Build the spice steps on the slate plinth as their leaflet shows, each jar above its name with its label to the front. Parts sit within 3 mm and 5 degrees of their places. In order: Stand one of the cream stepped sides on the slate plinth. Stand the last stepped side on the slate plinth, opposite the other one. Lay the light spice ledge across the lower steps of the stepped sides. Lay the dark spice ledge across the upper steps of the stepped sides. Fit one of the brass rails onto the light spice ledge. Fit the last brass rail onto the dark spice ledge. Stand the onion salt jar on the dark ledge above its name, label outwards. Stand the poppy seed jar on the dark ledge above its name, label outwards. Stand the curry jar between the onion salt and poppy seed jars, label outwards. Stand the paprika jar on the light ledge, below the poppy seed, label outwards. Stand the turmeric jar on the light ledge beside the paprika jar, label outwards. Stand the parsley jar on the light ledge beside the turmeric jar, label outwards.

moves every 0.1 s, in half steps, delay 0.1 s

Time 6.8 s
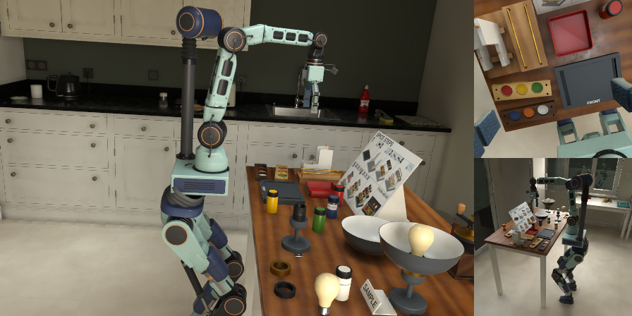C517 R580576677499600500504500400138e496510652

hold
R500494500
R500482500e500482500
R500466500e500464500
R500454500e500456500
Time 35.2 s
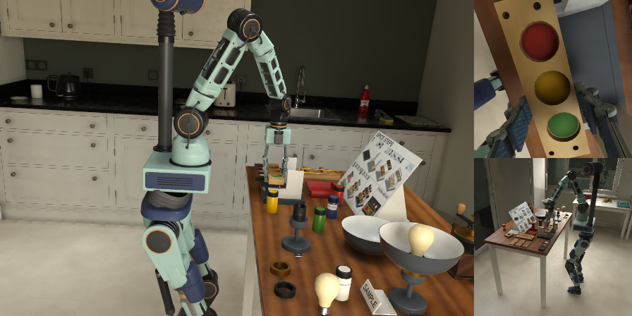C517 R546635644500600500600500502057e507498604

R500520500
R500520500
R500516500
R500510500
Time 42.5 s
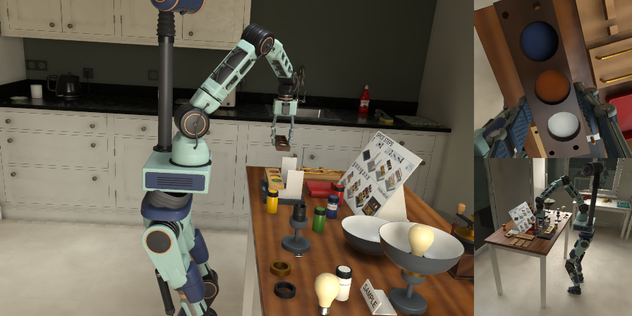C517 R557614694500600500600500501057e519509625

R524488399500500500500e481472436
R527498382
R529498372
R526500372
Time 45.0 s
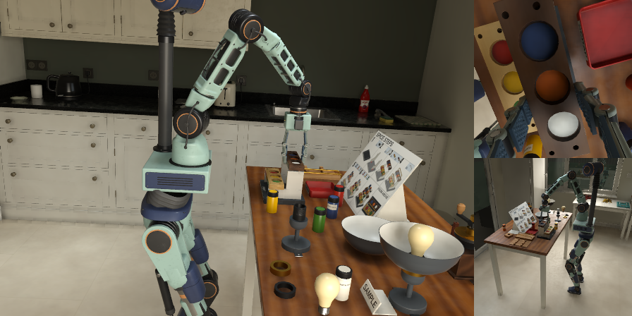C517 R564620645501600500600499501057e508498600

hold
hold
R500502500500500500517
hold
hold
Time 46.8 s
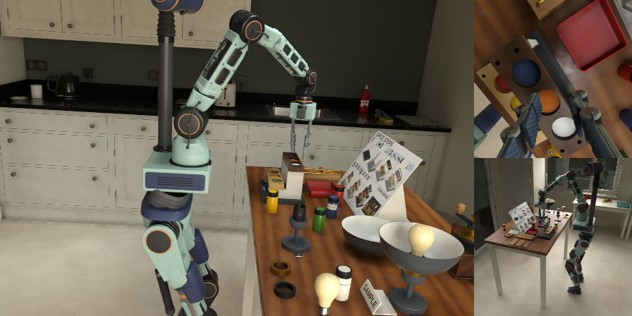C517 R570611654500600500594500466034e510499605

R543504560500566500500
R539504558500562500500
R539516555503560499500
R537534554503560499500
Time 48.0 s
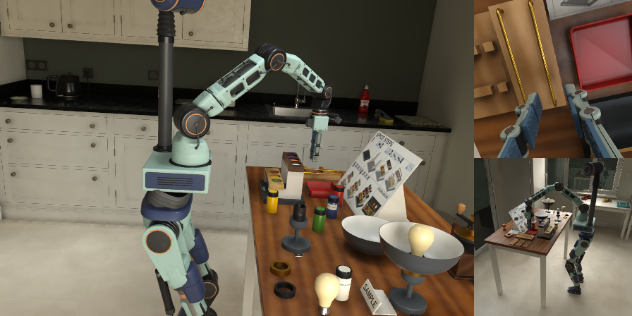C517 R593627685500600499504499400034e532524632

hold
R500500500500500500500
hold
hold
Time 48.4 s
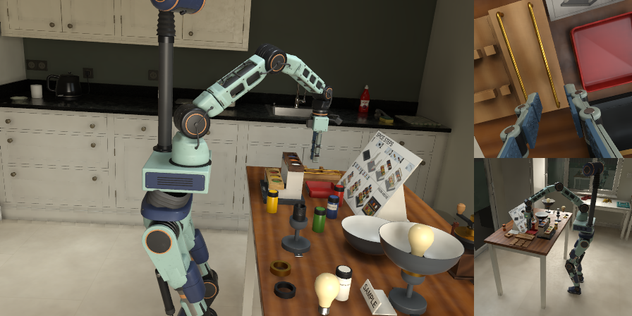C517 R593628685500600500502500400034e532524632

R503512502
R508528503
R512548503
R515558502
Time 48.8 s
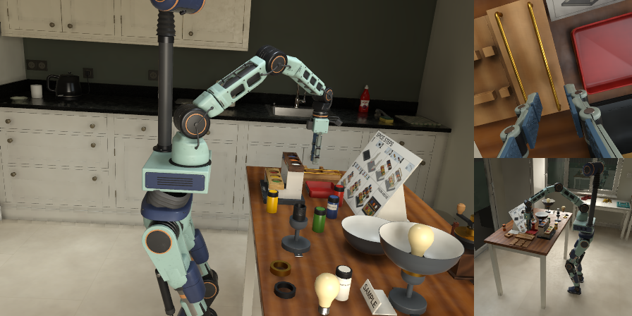C517 R594631686500600500502500400034e533526633

R511556502
R506548502
R503534499
R500522500501502498466
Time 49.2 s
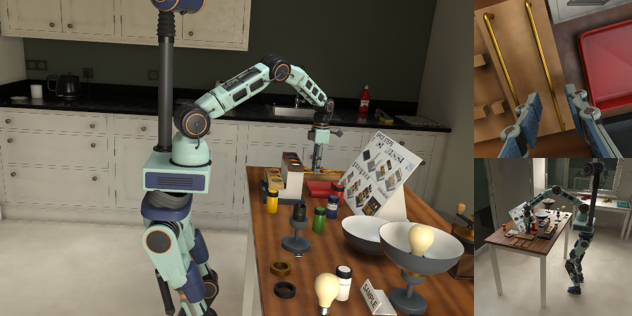C517 R596643686499600500502500400034e537533635

R498512499
R500504500500500500500
hold
hold
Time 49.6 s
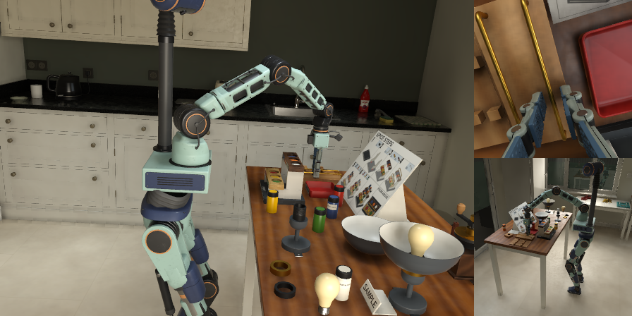C517 R596646686500600500501500400016e537534636

hold
hold
hold
R500496500
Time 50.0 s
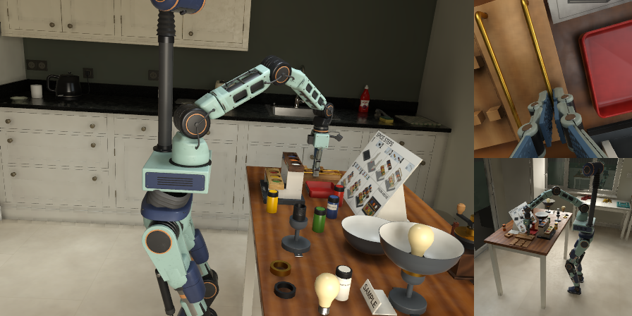C517 R596646686500600500502500400004e538534636

R500482500
R500468500
R500454500
R500442500
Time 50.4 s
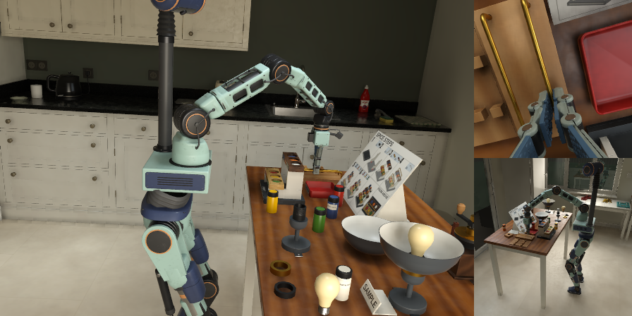C517 R596642686500600500502500400004e537532635

R500426500
R497416498500502500500
R485414490500512500500
R468418482500524500500
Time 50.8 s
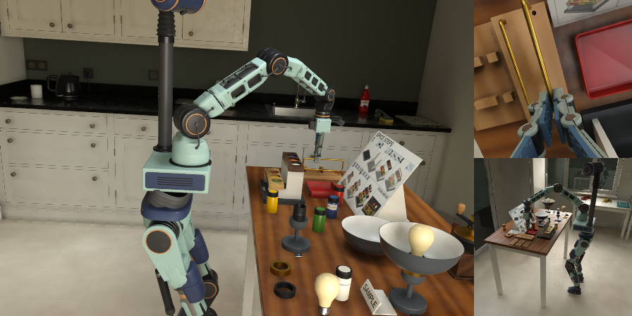C517 R596627686500600501501501400004e533526633

R448428470497542501500
R430436461499556502500
R424444459499560502500
R427450461499560502500
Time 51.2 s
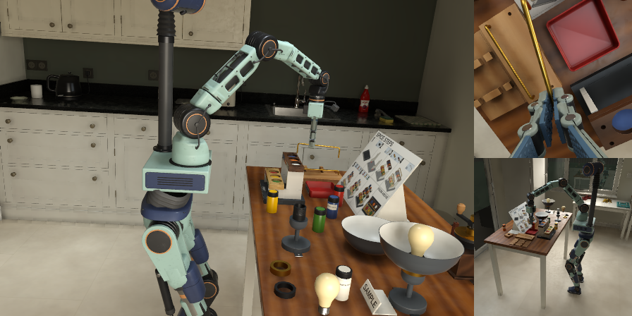C517 R586611680501600500472501404004e521511628

R433468465499556502500
R433484465499554502500
R429496460499560502500
R421498457499566502500
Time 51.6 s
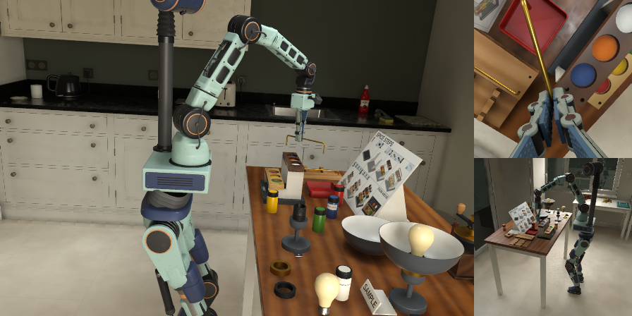C517 R570604672501600500435501424004e505500623

R423500456499564502500
R429500460501558503500
R441502465499548502500
R453508473499538502500
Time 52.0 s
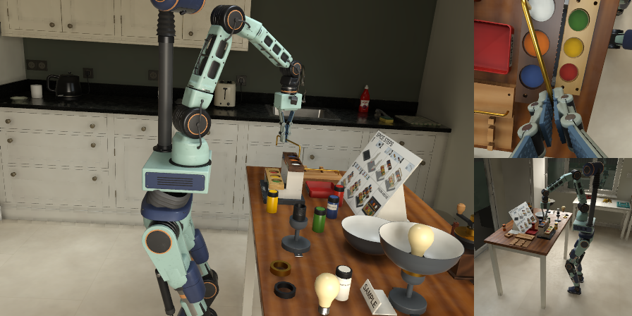C517 R554604663500600500407500463004e491493617

R464536482499530502500
R472564485499524502500
R476578485500520500500
R479574489500520500500
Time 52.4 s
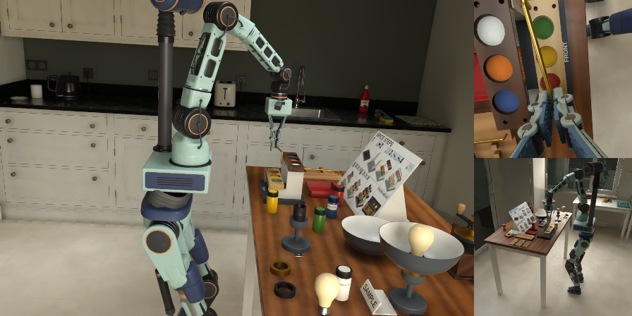C517 R545611659500600500401500486004e487492615

R482556491500516500500
R488538493500510500500
R493518496
hold
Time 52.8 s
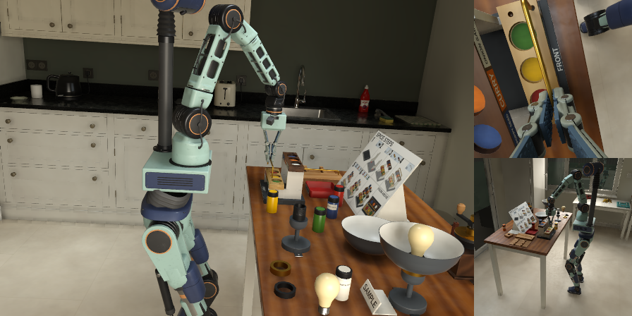C517 R541624656500600500400500498004e491493618

hold
hold
hold
R500506500499500497500
R499512497502500494500
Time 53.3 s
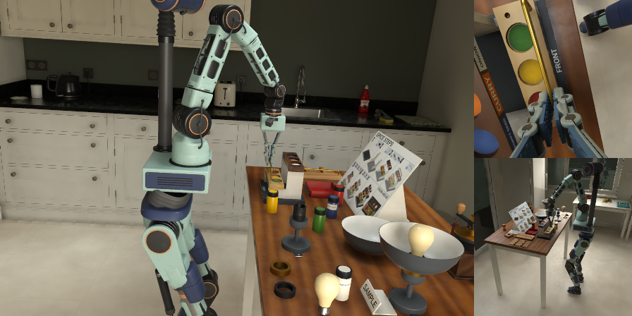C517 R541625656500600500400500498004e491493618

R498512496502500494500
R499510497
R501516498
R501522498
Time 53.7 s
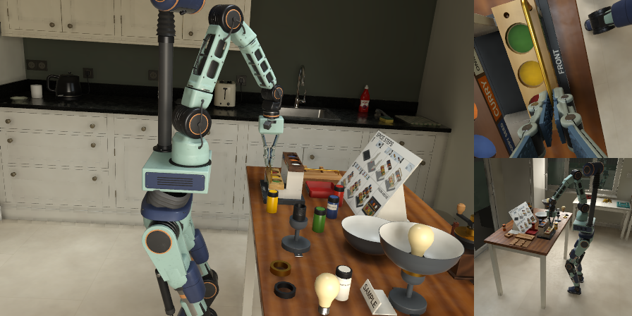C517 R541628656503600501400503498004e491493619

R500522500
R499518502
R500516500
R500512500
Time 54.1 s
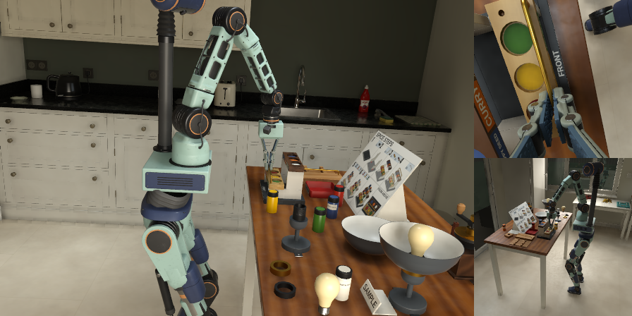C517 R541632656503600500400503499004e494495621

R500506500
hold
hold
R500502500500500500516
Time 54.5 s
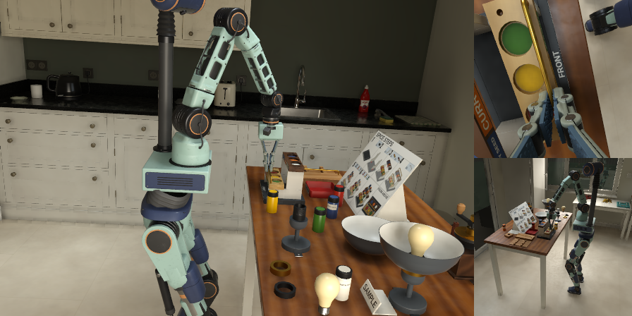C517 R541633656503600500400503499004e495495622

hold
hold
hold
R500492500
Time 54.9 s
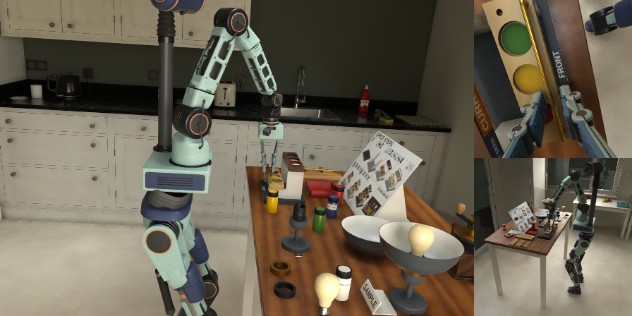C517 R541634656503600500400503499022e495495622

R500476500
R500462500
R502450501
R509438508500492500512
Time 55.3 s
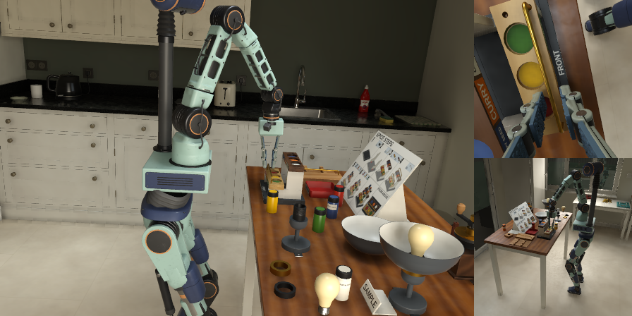C517 R541628656503600500400503498022e492494620

R523428519500480500500
R541434533500466500500
R556454547499452502500
R566476556499442502500
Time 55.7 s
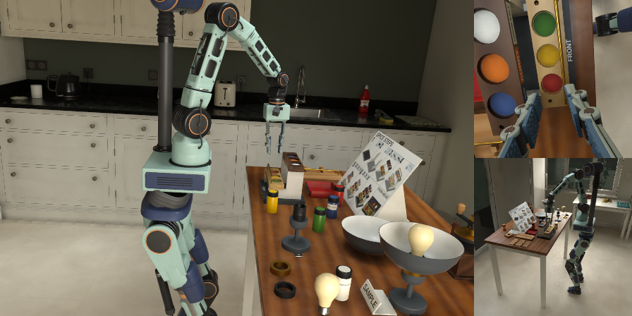C517 R547613661504600501402504480034e488492616

R574490563499436502500
R574498563499434502500e576536529
R575500561500434500500
R572502558500440500500
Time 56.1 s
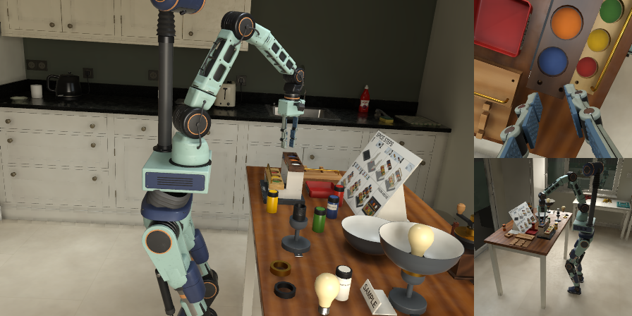C517 R563611674501600501423501437034e502498623

R561504553500446500500
R554518549501450498500
R557534548501450498500
R559548549500450500500
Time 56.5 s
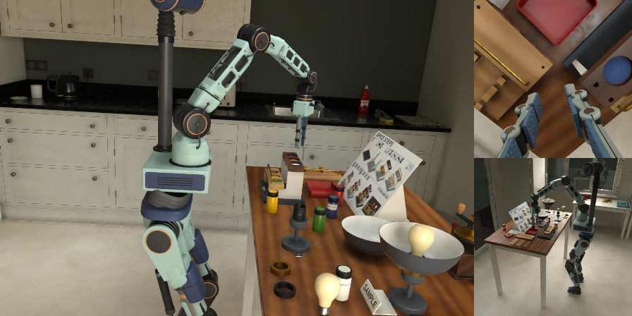C517 R577614685500600501454500411034e516508629

R561554550501450498500
R552548545501454498500
R545538538501462498500
R534528529501470498500
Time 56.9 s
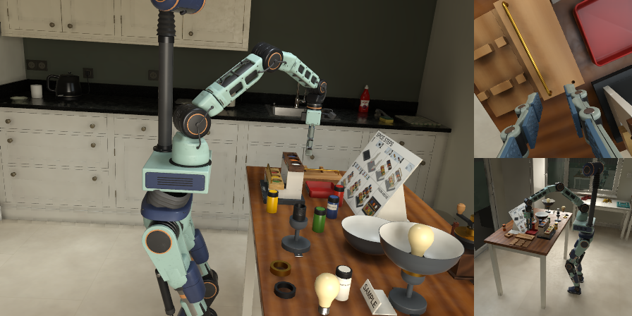C517 R589624695499600500489500401034e529523637

R522520518501480498500
R512512510499488497500
hold
hold
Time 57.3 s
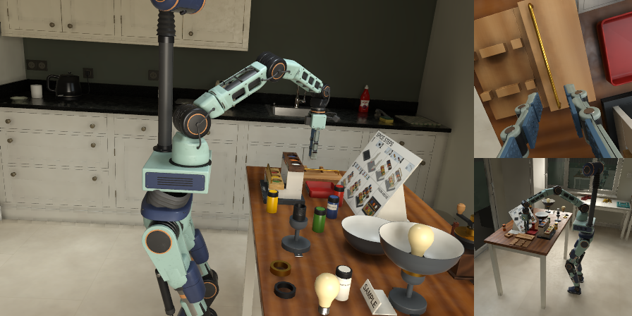C517 R593628699500600499502499400034e533532640

hold
R504512500
R509528501
R511548502
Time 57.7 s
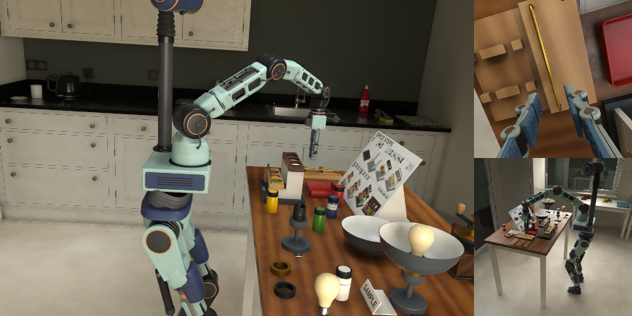C517 R594630699500600500502500400034e534532641

R512558500
R509556501
R504548500
R500534500
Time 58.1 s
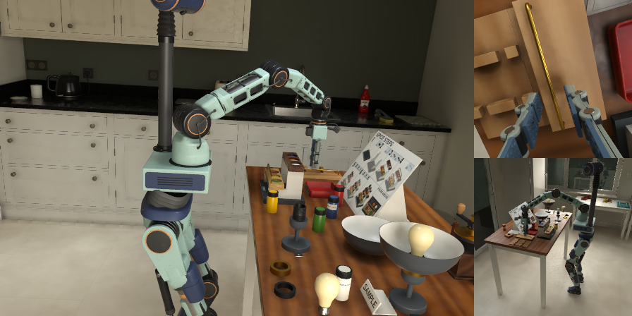C517 R596641699500600499502499400034e536539642

R500524500503500499466
hold
R501504498500500500500
hold
